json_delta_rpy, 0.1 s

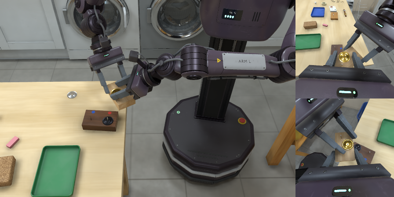R 392 -385 122, 50 43 -75, 64 -76 0, 59. L 422 -372 140, -1 -80 -60, -100 1 0, 48. Camera 1031 -149 812, -65 -13 -75, -19 98 -1

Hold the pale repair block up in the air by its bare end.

{"right": {"grip": 0.42}, "left": {"grip": 0.30}}
